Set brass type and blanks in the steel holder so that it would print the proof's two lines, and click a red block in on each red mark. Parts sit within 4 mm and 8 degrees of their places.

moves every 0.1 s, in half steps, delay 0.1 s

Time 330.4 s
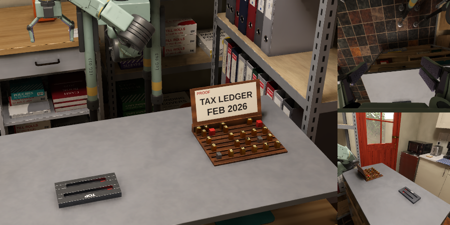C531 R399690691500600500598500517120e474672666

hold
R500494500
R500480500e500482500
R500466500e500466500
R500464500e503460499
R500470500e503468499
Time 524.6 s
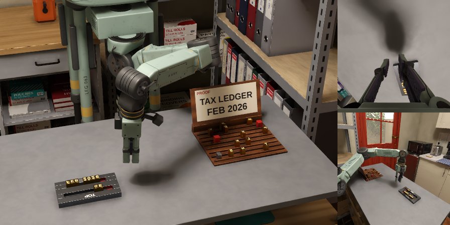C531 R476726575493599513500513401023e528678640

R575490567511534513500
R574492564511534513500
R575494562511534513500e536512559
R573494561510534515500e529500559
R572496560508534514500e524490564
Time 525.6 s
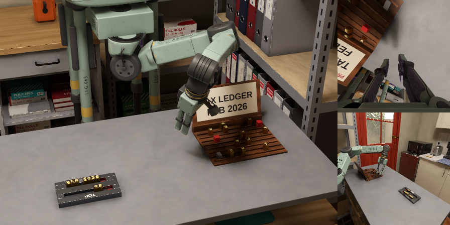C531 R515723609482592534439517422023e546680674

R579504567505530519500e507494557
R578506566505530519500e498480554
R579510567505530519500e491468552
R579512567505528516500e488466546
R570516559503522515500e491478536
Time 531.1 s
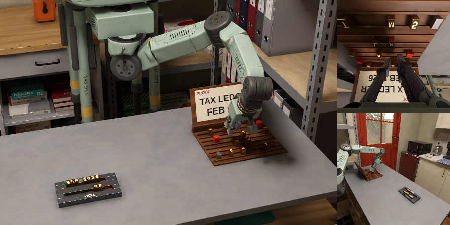C531 R552733620483583552405500470016e544674676

R500500500
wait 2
R500502500
R500506500
R500510500
R500512500
R500512500
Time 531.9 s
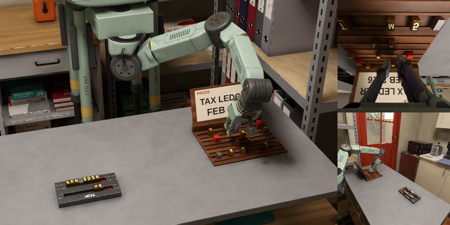C531 R552735620483583552405500470016e544674676

R500512500
R500510500
R500510500
R500510500
R500512500
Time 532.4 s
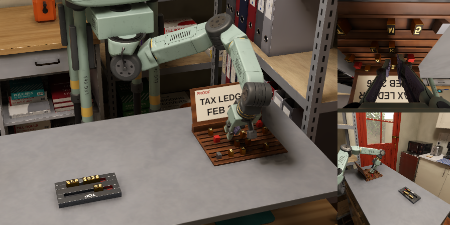C531 R552738620483583552405500469016e545676676

R500512500
R500510500
R500508500
R500506500
R500504500
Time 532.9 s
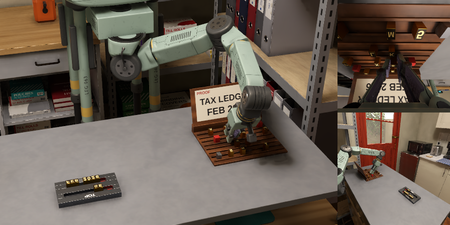C531 R552741620483583552405500469016e546677676

hold
hold
R500502500498500499510
R500502500498500499506
R500500500
hold
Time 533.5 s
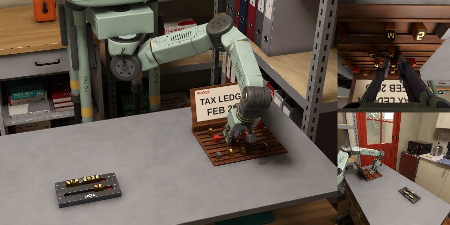C531 R552741620483584552405500470023e546677677

hold
hold
R500482500
R500466500
R499462502497500498500
R498470503490500497500
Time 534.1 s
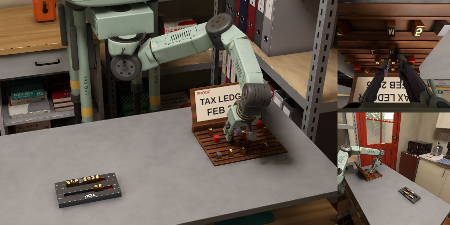C531 R552738620484584552405500470022e545675677

R498482508481500494500
R497490510471500491500
R497496510466500490500e504492580
R497496510466500490500e510512585
R499498511466500490500e513530587
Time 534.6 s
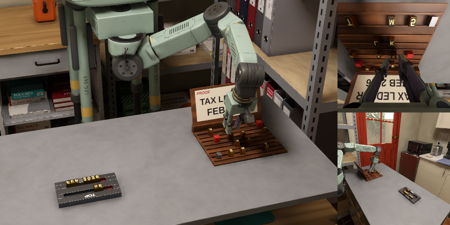C531 R552733622490593534405500470022e544670690

R498496512466500490500e511536584
R498496512468500491500e502528579
R497498510474500493500e495516563
R496506507481500494500
R497512505488500498500
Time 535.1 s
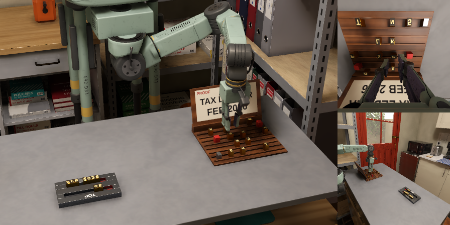C531 R551732625498600508405500470023e546677712

R501516503494500499500
R500516500
R500512500
hold
hold
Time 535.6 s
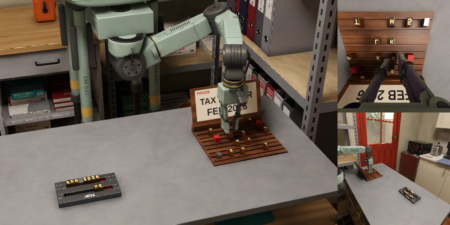C531 R551735626500600500405500470022e545679716

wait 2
R500502500
R500506500500498500500
R502510501
R502510501
R500510500
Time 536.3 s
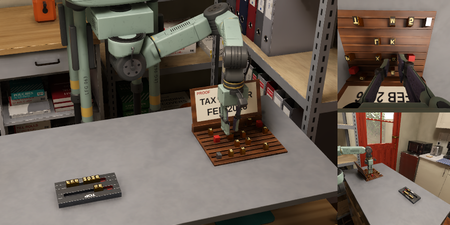C531 R551737626500600500405500469023e546680716

R500512500
R500512500
R499510502
R499508502
R500506500
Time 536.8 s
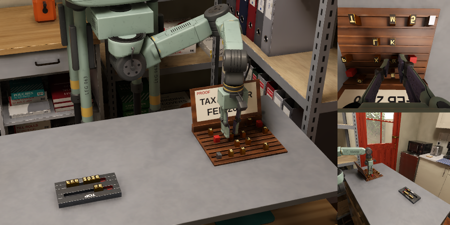C531 R551740626500600500405500469023e546681716

R500504500
hold
R500500500500500500490
hold
hold
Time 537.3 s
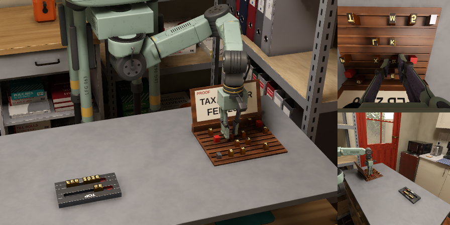C531 R551740626500600500405500469019e546681716

hold
hold
R500500500500500500496
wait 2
R500482500
R498462499
R492448493500504500500
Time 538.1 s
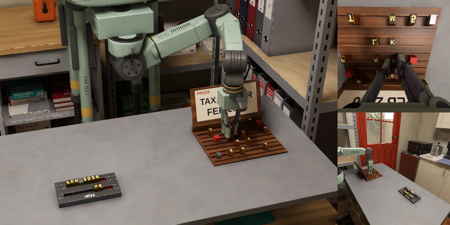C531 R551740626500600500405500469016e546681716

R481446485500510500500
R457454470500520500500
R435464452500528500500
R420474442502532501500
R418480438500536500500e518516423
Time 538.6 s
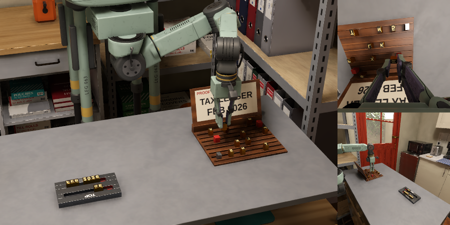C531 R542727620500600500402500482016e545675710

R417486440500538500500e518526418
R420490442500538500500
R424492444500538500500
R427492446499538502500
R426496448499540502500
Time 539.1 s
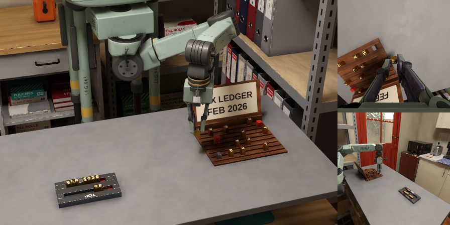C531 R521723604501600500401501516016e547677689

R430496450499538502500
R432498449499538502500
R431498448500538500500
R429500447498538499500
R430500450498538499500
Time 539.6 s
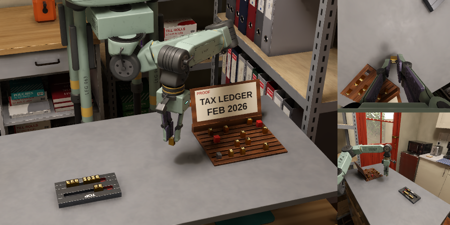C531 R502722590500600501413500550016e543677668

R430502450499538502500
R426504448499538502500
R425506445499538502500
R424508444498538499500
R420510442498538499500
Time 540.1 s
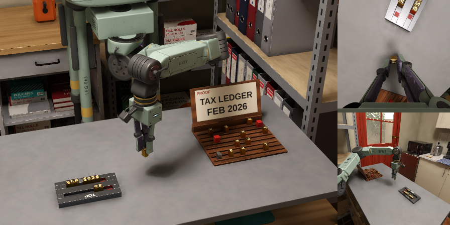C531 R483723576500600501436499577016e534678648

R417514440497538501500
R420518442499534502500
R428524449500530500500
R450526463498520499500
R466528474497514501500
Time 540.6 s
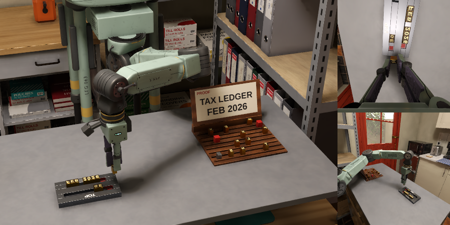C531 R462727561500600501464499593016e519682629

R484524487499508502500
R493520496499504502500
R498510499
R502502501
hold
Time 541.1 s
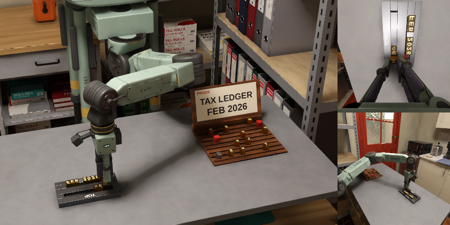C531 R457733557500600500471500596016e516685625

hold
R500500500
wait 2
R500502500498500499500
R499504502497500498500
R499508502495500497500
R499508502494500499500
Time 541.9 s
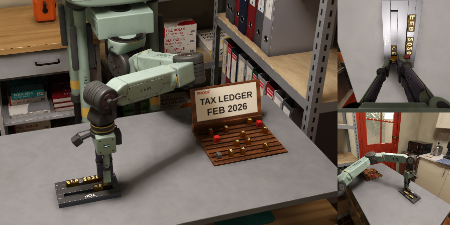C531 R457733557500600499471501596016e516685625

R499510502494500499500
R501510503494500499500
R499510502
R500510500
R500510500
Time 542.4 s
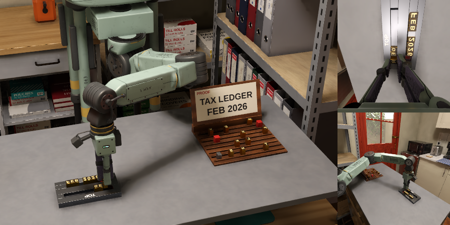C531 R457736558502600494471507595016e518685627

R500510500
R500510500
R500510500502500501500
R500510500504500500500
R498508499506500501500
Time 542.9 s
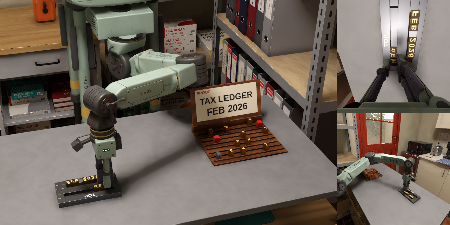C531 R457739558501600494471506595016e518686626

R498506499
hold
hold
R500502500500500500510
R500502500500500500507
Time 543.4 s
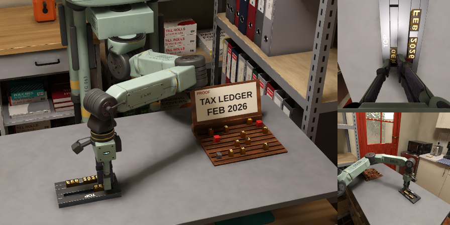C531 R457740557501600496471504596016e518687625

hold
hold
hold
hold
R500480500500498500500
R504462505500494500500
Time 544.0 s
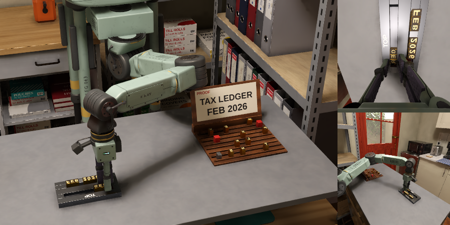C531 R457740557501600496471504596023e518687625

R524458518500484500500
R548464533501472503500
R571468549501458503500
R583474560502448501500
R588480565502442501500
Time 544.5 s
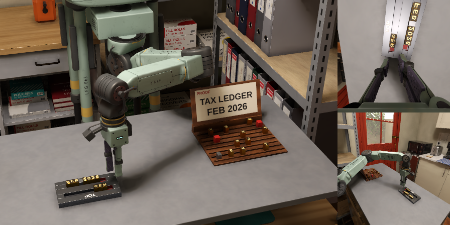C531 R466730564501600496452503588023e524682634

R592484565501436503500
R592486565501434503500
R592488565502430501500
R589490563502428501500
R589494563503428504500e534494592
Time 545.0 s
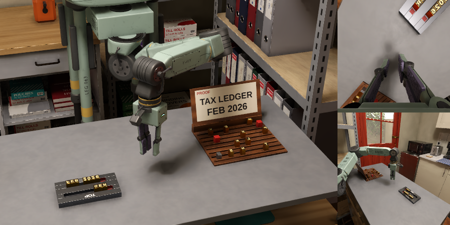C531 R490726581501600497411502546023e539676658

R590494564502426501500e536518584
R585494561502428501500e529518580
R586496559502428501500e519504586
R585498561502428501500
R583498560502428501500
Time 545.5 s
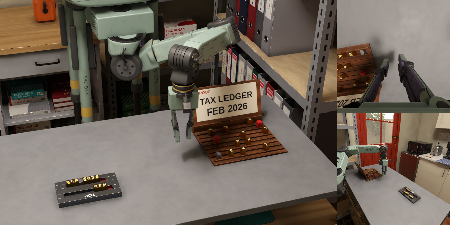C531 R514724598500600498402500480023e547678682

R586498559502428501500
R588500560502428501500
R587502562502428501500
R587502562502430501500e489496569
R590502564502430501500e498520561
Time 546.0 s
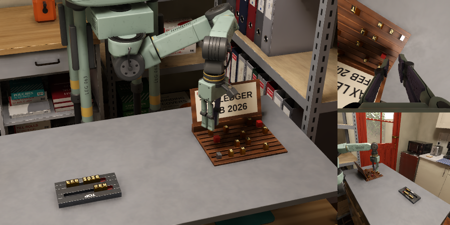C531 R536724615500600499436499423023e546675705

R590506564502432501500e498524556
R594508566503432499500e492514555
R590510564501436498500
R590514564501438498500
R582518559500448500500
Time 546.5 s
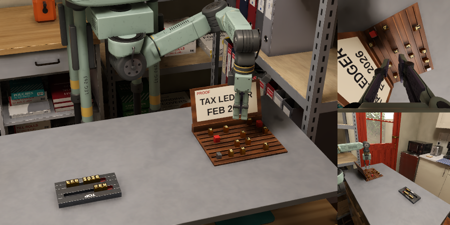C531 R561726632500600499494499400023e544678720

R572524551502458501500
R552530538503470499500
R530532521501480498500
R511528509
R502520501
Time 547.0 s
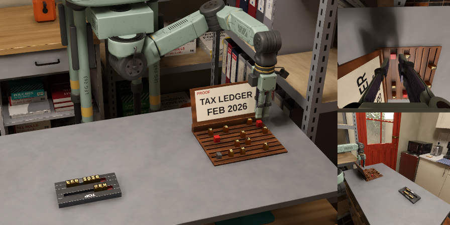C531 R577733644499600500529500404023e542681727

R500512500
hold
hold
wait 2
R500502500
R500506500
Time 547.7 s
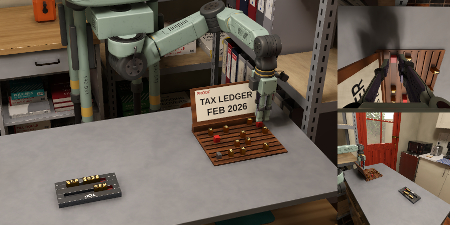C531 R577735644500600500530500405023e543682727

R499510502
R499512502
R500512500
R500512500
R500510500
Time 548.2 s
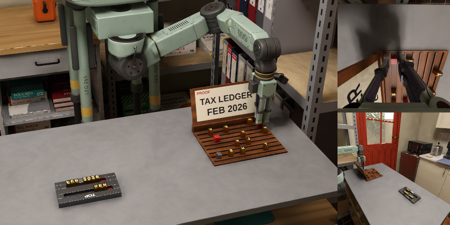C531 R577738644500600500530500405023e543683728

R500510500
R500510500
R500508500
R500504500
hold
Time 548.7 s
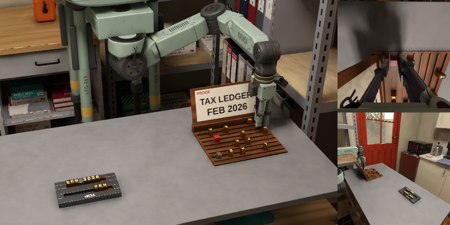C531 R577741644500600500530500405023e543684728

R500500500500498500486
hold
R500500500500500500500
hold
hold
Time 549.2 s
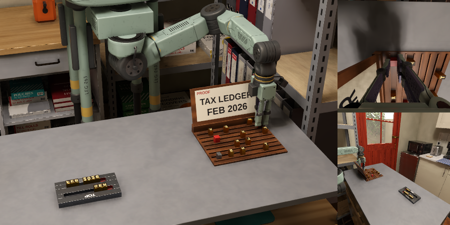C531 R577741644500600500531500405017e543684728

hold
hold
hold
R500488500
R500474500
R500462500
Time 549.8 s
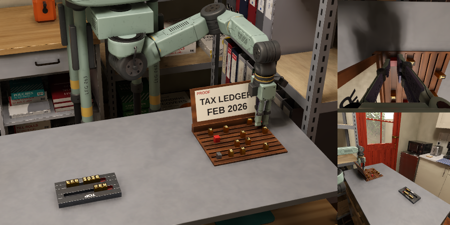C531 R577741644500600500530500405016e543684728

R502460501
R508470502
R512486502
R509500500
R504508500
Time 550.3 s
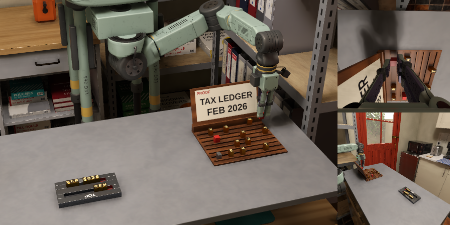C531 R579732645500600500530500405016e542680727

R500508500
hold
hold
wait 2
R500502500
R500506500
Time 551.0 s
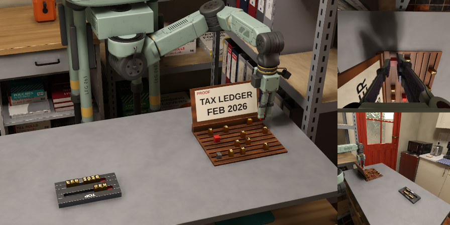C531 R579733645500600500530500405016e542681727

R500510500
R502512501
R502512501
R500512500
R498510499
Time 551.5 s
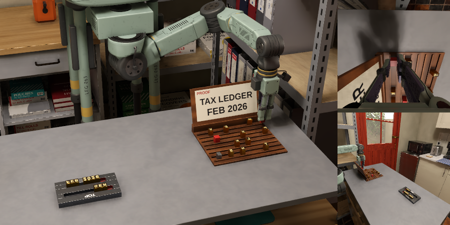C531 R579736645500600500530500405016e543682727

R500510500
R500512500
R500512500
R500512500
R500510500
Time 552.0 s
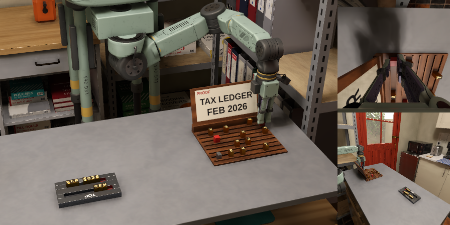C531 R579739645500600500530500405016e543683727

R500510500
R500508500
hold
hold
R500500500500500500510
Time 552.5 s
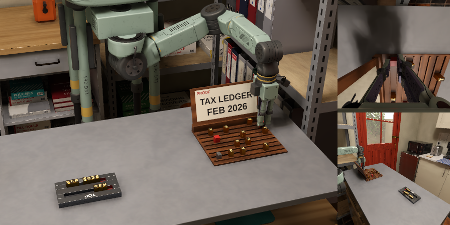C531 R579741645500600500530500405016e543684728

R500500500500500500507
hold
hold
hold
hold
R500484500
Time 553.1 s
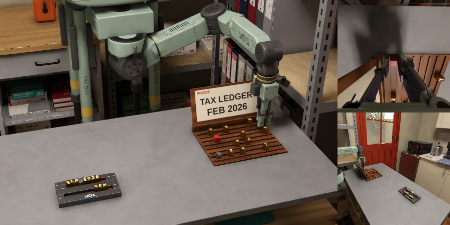C531 R579741645500600500530500405023e543684728

R500468500502498501500
R497468501504484500500
R494480499507470499500
R489488499513458498500
R488490498513452498500e500478475
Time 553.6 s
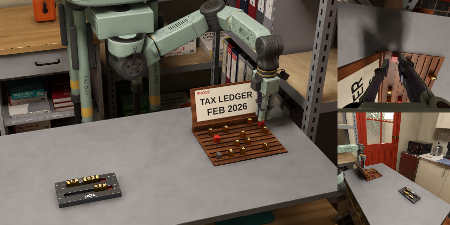C531 R578735645500600504544503410023e542680726

R488488498514450496500e508498477
R489490499515450494500e509502475
R488492498515452494500e507498474
R488494498514450492500e509504475
R488492498515450490500e507500474
